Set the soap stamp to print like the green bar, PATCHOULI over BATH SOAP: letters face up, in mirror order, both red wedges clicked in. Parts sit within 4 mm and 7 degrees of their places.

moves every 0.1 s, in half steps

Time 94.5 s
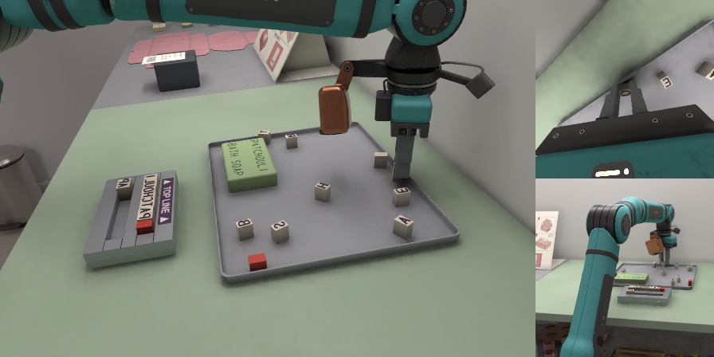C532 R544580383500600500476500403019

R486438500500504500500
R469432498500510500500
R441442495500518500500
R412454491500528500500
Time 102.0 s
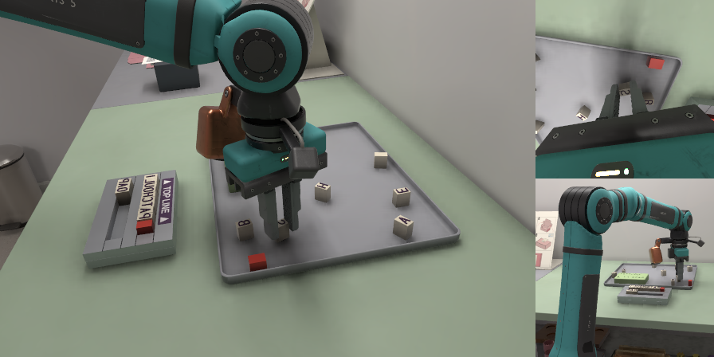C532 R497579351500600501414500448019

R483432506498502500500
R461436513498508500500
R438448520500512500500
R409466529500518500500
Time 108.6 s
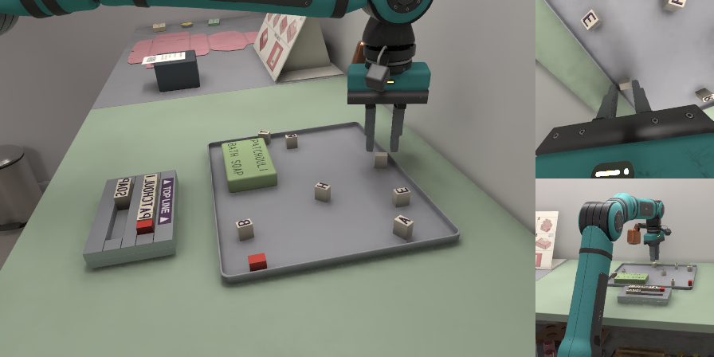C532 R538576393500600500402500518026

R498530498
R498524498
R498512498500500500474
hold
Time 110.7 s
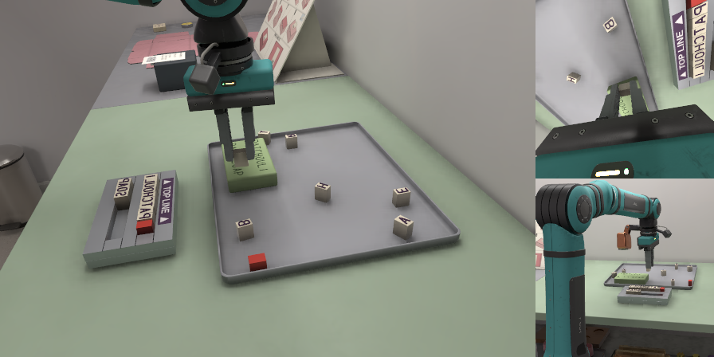C532 R480567377501600500400501497019

R331498457500484502500
R336500458500484500500
R346502461500484500500
R363506465498486502500
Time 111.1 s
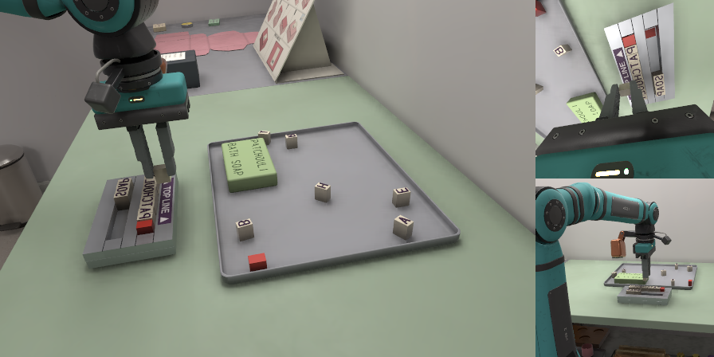C532 R453567369501600501401501488019

R392512471498488502500
R419514480
R452512488500496502500
hold
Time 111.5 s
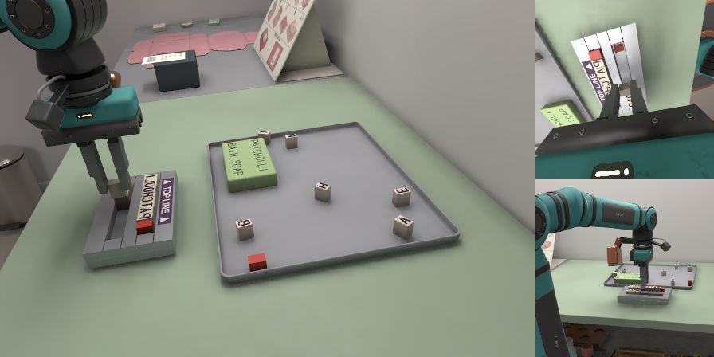C532 R440569366500600500401500483019

hold
hold
hold
R498510500
R498524502
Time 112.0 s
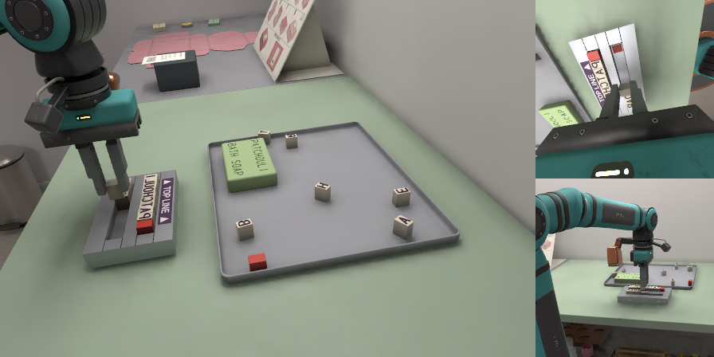C532 R440570366500600500401500483019

R498534502
R499532504
R497524504
R497518504
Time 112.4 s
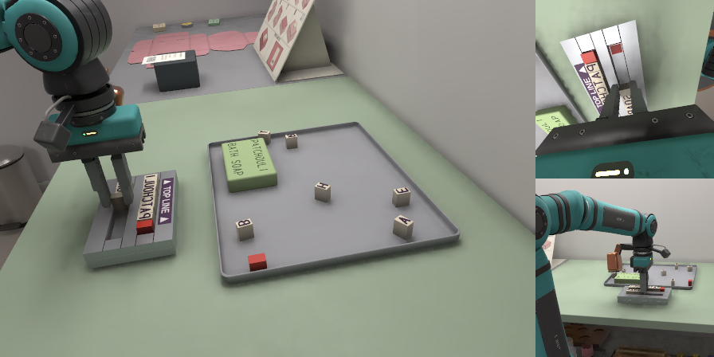C532 R440576366499600500401500483019

R498510502
R498504502500498498510
R498500500500498500507
hold
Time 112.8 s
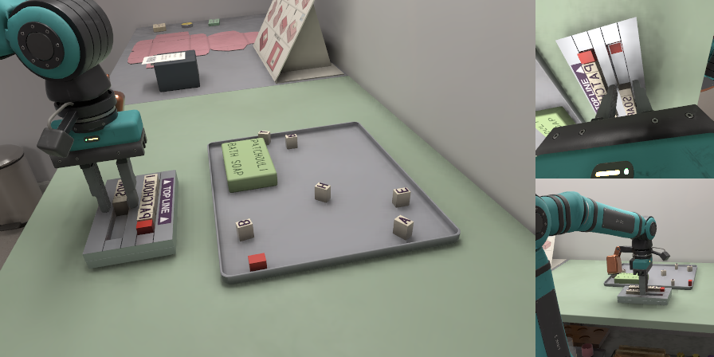C532 R440577367500600500402500483026

R498498500500500500500
R498496500
R498482500
R500466500
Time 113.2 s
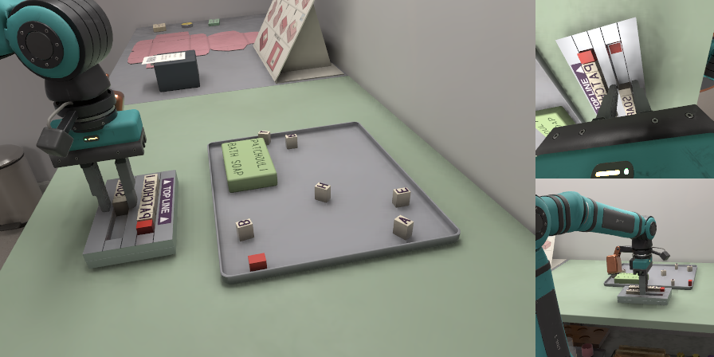C532 R440577367500600500402500483026

R512458501500504500500
R531460502500510500500
R561472504500520500500
R594480506500530500500
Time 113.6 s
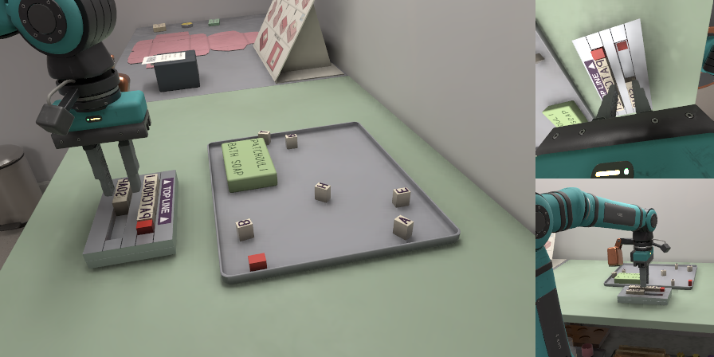C532 R444570367500600500401500487026

R626488508500540500500
R648494510500548500500
R662496510500552500500
R667498511500552498500
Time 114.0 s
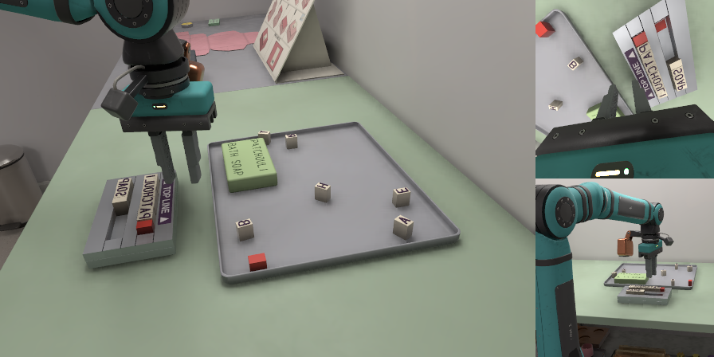C532 R467569369499600500401499513026

R667500511500552498500
R665502512500552498500
R655508511500550498500
R638516509500544498500
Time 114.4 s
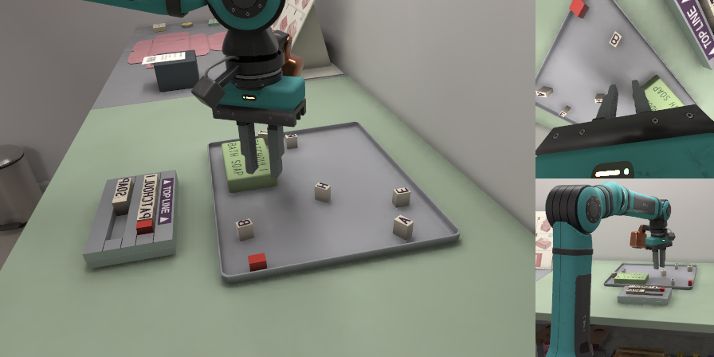C532 R495569371499600500409499542026

R608524509500534498500
R579528506500526498500
R545522504
hold
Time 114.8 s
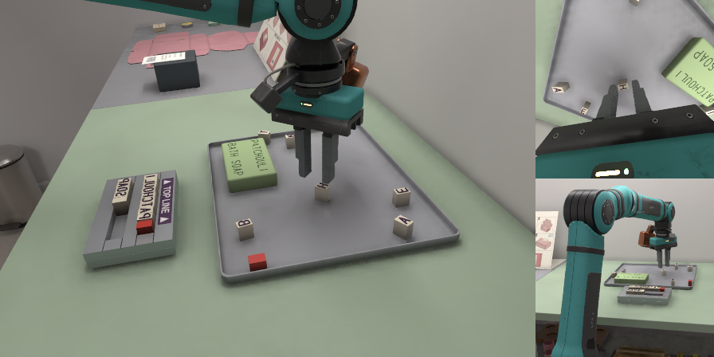C532 R511574372499600500418500557026

hold
hold
hold
hold
R500508498
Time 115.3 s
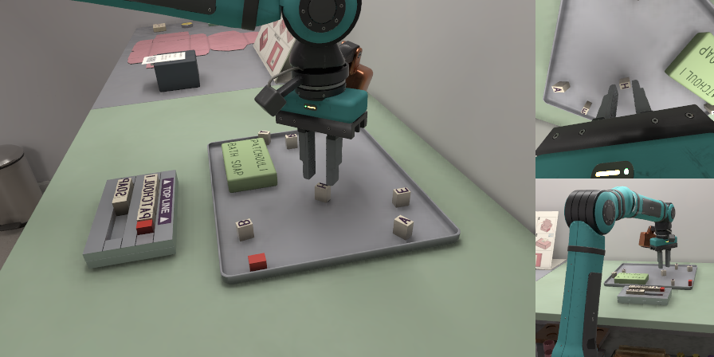C532 R512575372500600500418500558026

R500518498500498500500
R500528498
R498532500
R498524500
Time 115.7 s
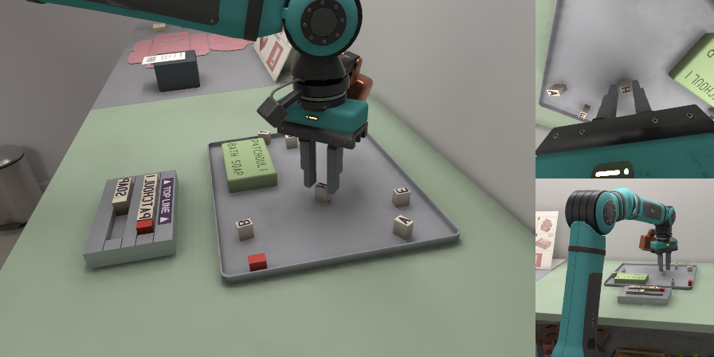C532 R512579372500600500418500557026

R498512500500500500474
hold
hold
hold
R498494500
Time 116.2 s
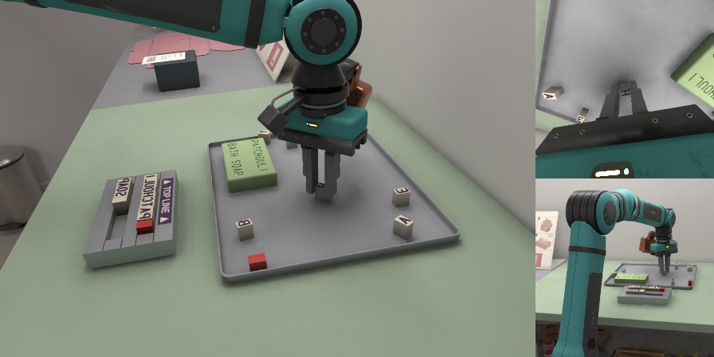C532 R512580372500600500418500557019

R498476500
R496456500
R484438498500496500500
R467432496500490500500
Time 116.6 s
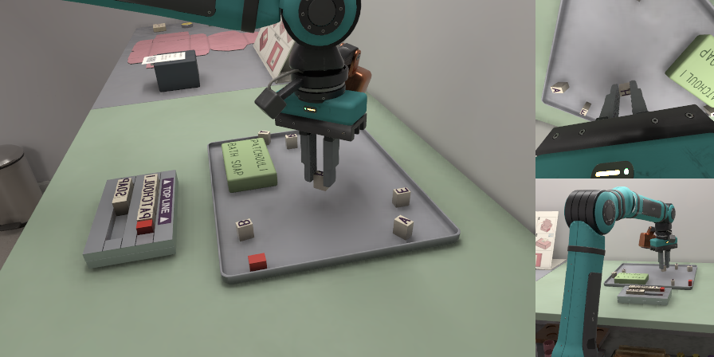C532 R511574372500600500417500556019

R436440492500480500500
R406454490500472500500
R371474486500462500500
R349486483500454500500
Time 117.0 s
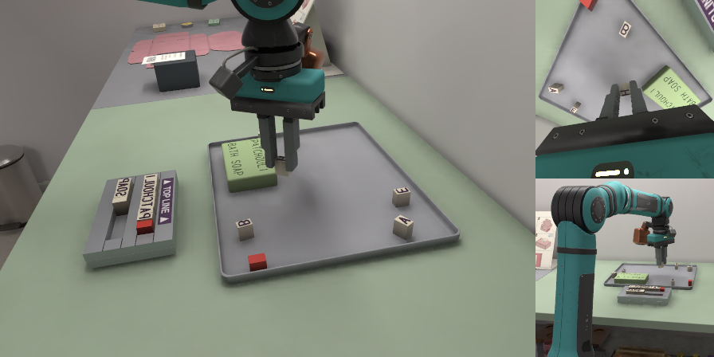C532 R495567370500600500409500541019

R334494480500450500500
R332496479500448502500
R330498479500448502500
R332500481500448502500
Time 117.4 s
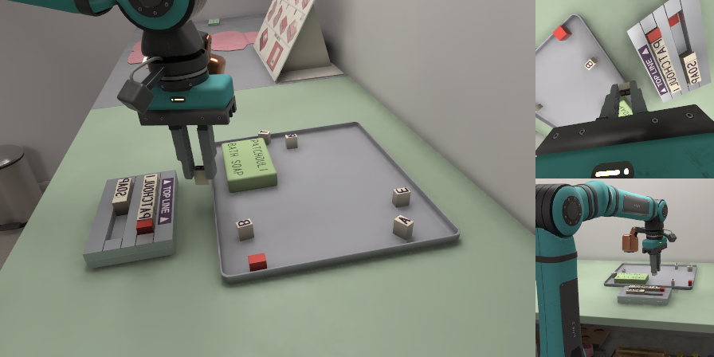C532 R467567366500600500401500512019

R343504483500452502500
R359508485500458502500
R390512488500466502500
R418514490500476502500
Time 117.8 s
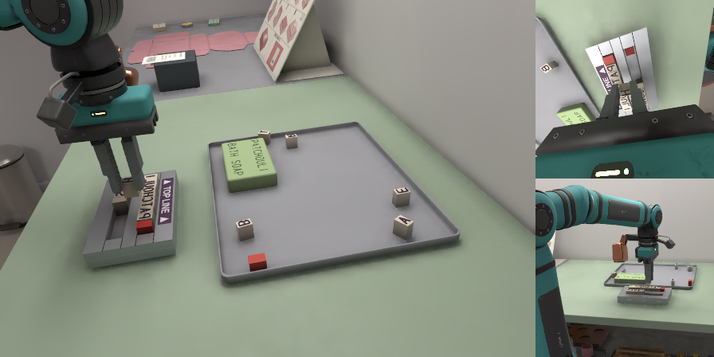C532 R445568364500600501401500488019

R453512494500486502500
hold
R492500499498498500500
hold
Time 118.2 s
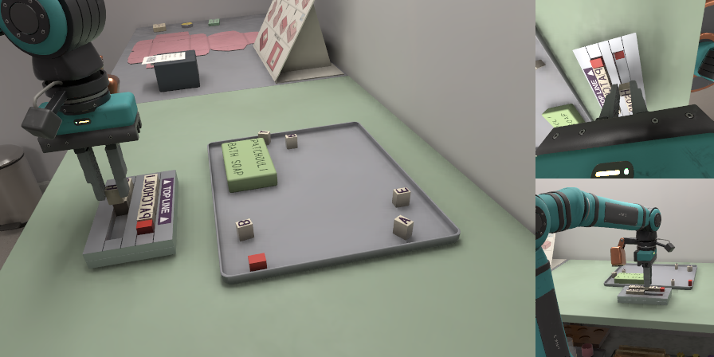C532 R441570363500600500401500483019

hold
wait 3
R498500502
hold
hold
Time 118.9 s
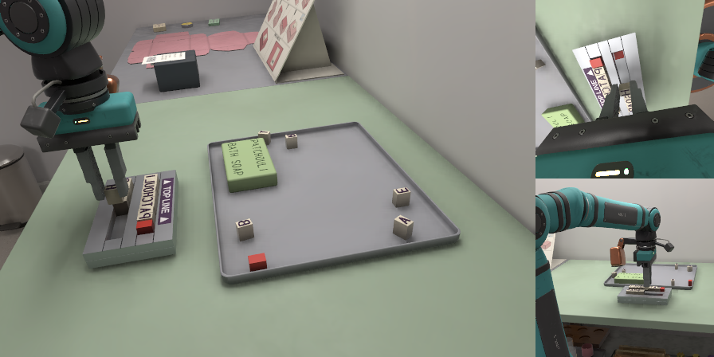C532 R440570363500600500401500483019

hold
R498512500
R498524500500498500500
R498532502
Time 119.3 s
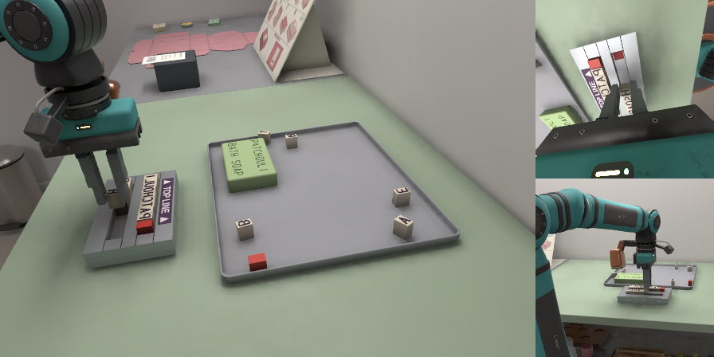C532 R440572363500600500401500483019

R498530502
R499524504
R499520504
R498512502
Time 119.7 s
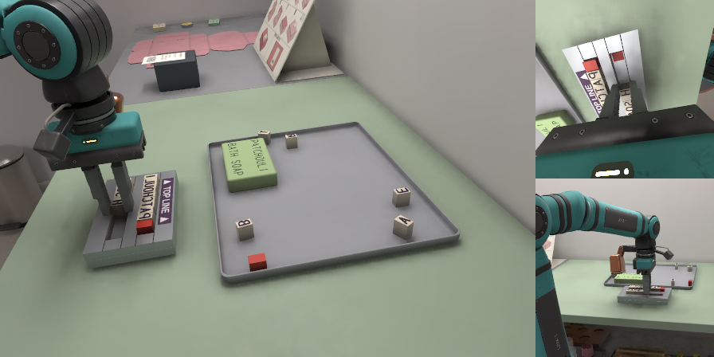C532 R440577364500600500402500483019

R498506502502500500510
R498500500502500500507
hold
hold
R498494500
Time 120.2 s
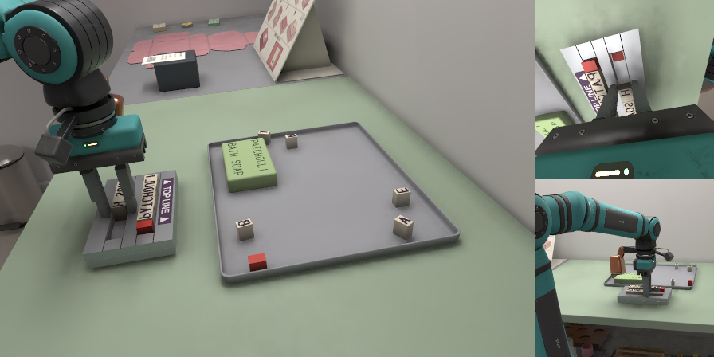C532 R440577364500600501402500483026

R498482500
R500466502
R507458509500502500500
R517460522500506500500
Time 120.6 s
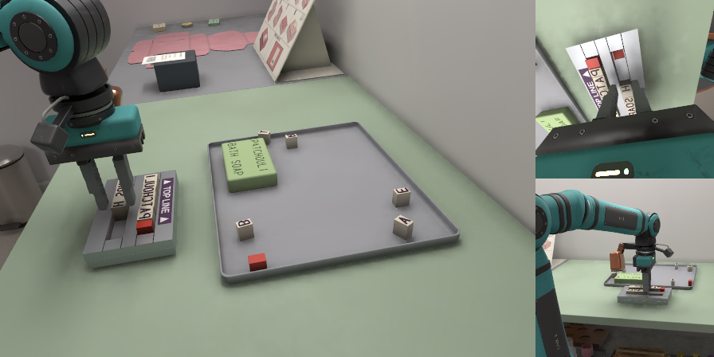C532 R441573364500600501401500483026

R533470542500512500500
R554478564500516500500
R573488586500522500500
R587492602500524500500
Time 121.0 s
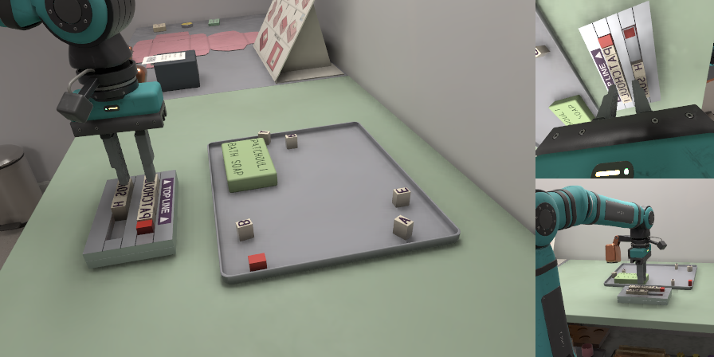C532 R449569373499600500400499491026

R595496613500528500500
R597498617500528498500
R599498619500528498500
R599498617502528498500
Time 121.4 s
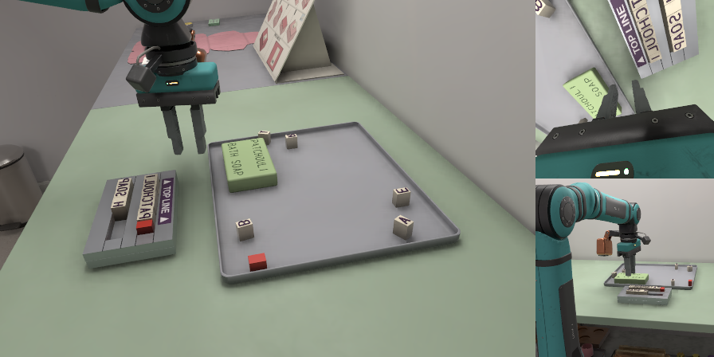C532 R465569392499600499400499507026

R599500617502528500500
R597502615502528500500
R590508608502528500500
R581516597502524498500
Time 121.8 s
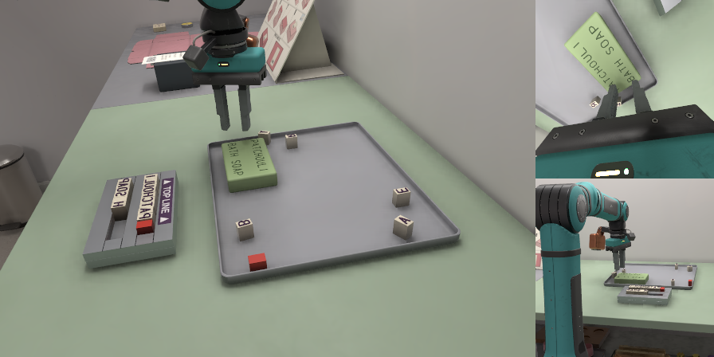C532 R481570412499600499403499524026

R564524575502520498500
R547528555502514498500
R526522531
R512512515
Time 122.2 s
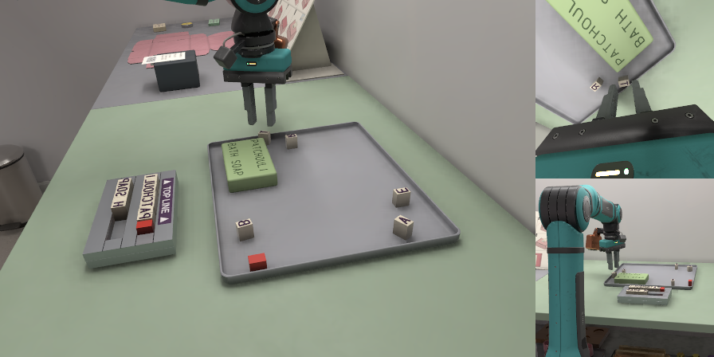C532 R490574423499600500406500533026

hold
hold
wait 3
R498496496
hold
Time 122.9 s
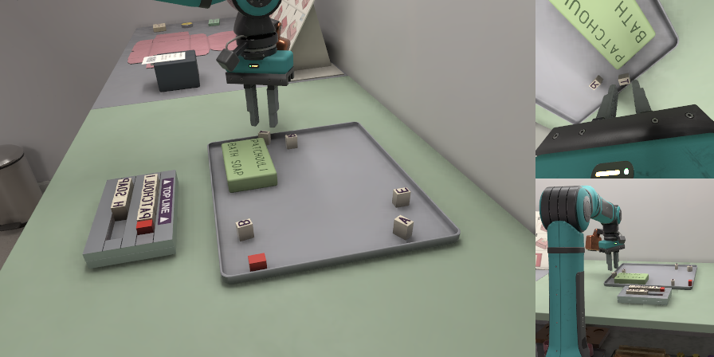C532 R491575423500600500406500533026

hold
hold
R498506498
R498516498
R498528498
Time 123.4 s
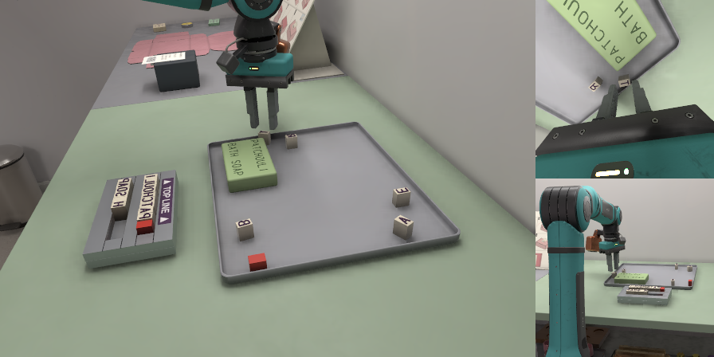C532 R491576423500600500406500533026

R498532498
R498524498
R498510498500500500474
hold
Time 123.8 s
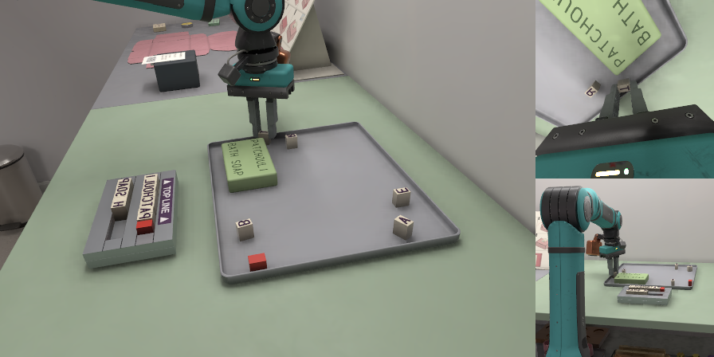C532 R491580423500600500406500533019

hold
R498498500
R498494500
R498476500
R498454496
R493438491500508500500
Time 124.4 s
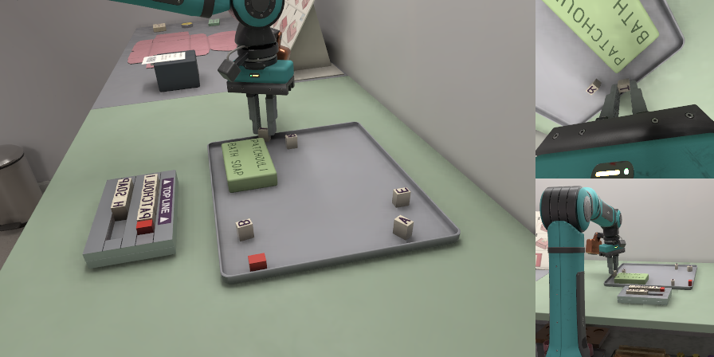C532 R491578423500600500406500533019

R486432482500518500500
R474442469500536500500
R462456452500554500500
R448474436500574500500
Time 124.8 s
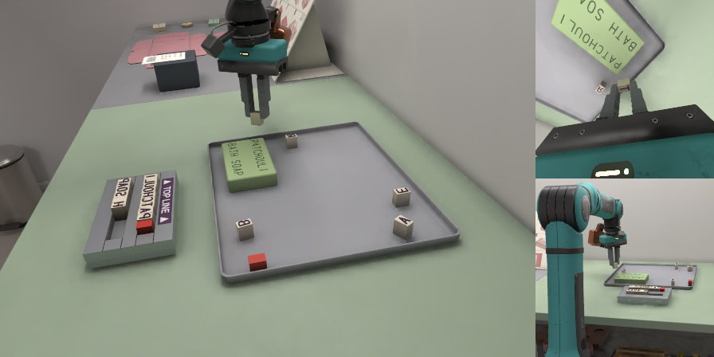C532 R488568419500600500413500549019

R440486425500588500500
R434494420498596500500
R433496416498598500500
R431498416498598500500
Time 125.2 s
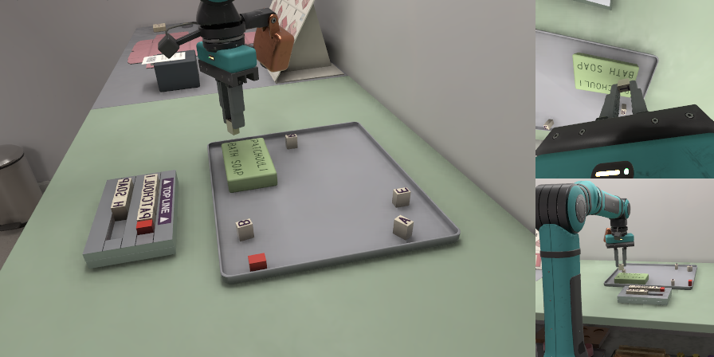C532 R477567406500600500450499586019

R431498416498598500500
R431498418498600500500
R431498418498600500500
R433498416498600500500
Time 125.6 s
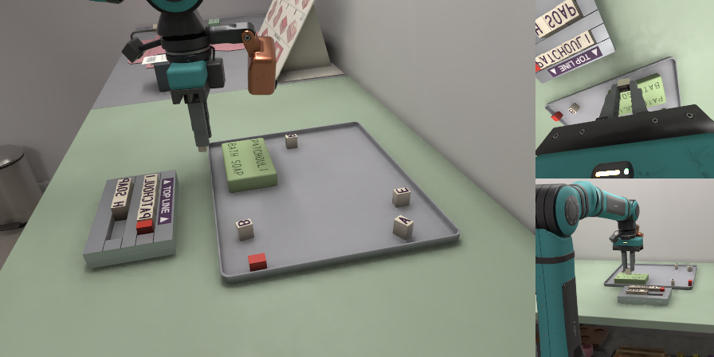C532 R466567392500600500506500600019

R431498416498598500500
R431496418498598500500
R431496418498598500500
R431498418498600500500
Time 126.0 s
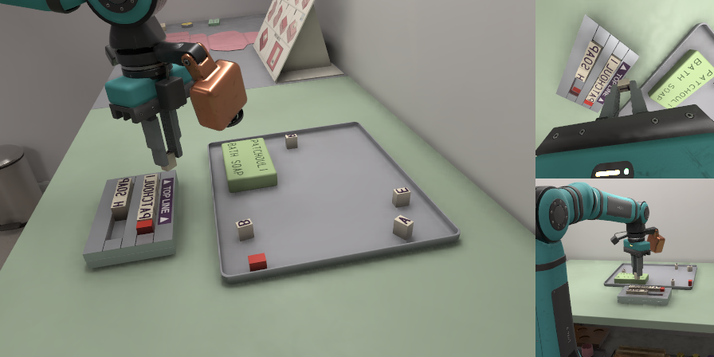C532 R455567378500600500559500581019

R433500418498598500500
R438504423498592500500
R445506432498580500500
R455512447498564500500
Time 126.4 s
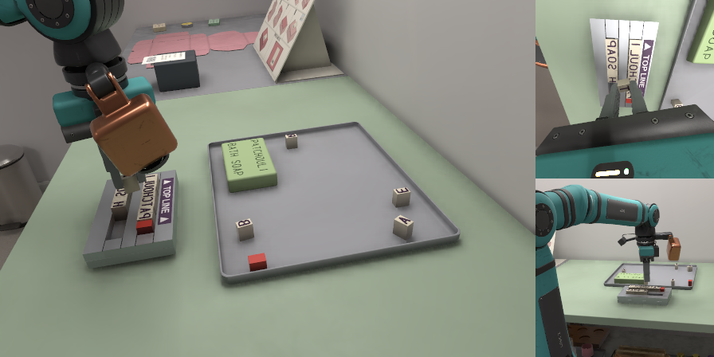C532 R445567365500600500593500538019

R467514460500546500500
R479512476500528502500
hold
hold
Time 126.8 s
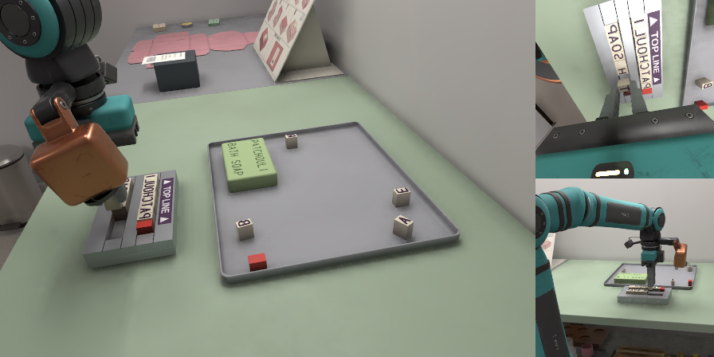C532 R441570360500600501599500517019

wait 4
R498498502
hold
hold
R498498502
hold
hold
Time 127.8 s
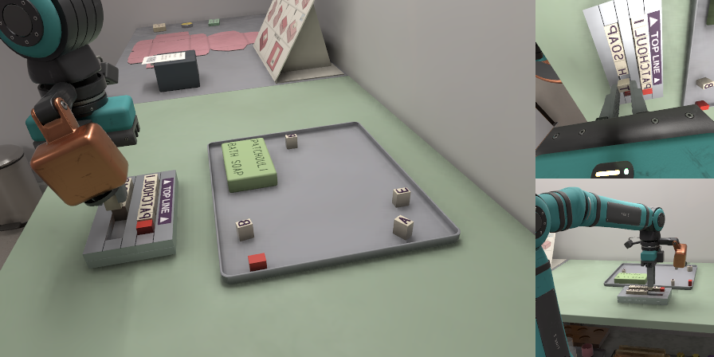C532 R441570360499600500599501517019

R498512502
R499526504500500498500
R499536506
R499534504
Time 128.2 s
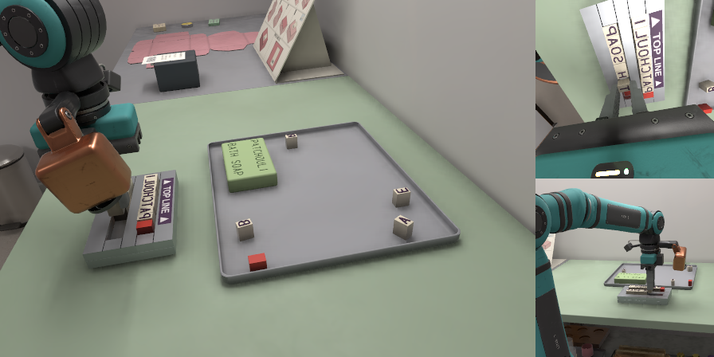C532 R441573360500600500599500517019

R499526504
R497518504
R496510502
R498504502500500500510
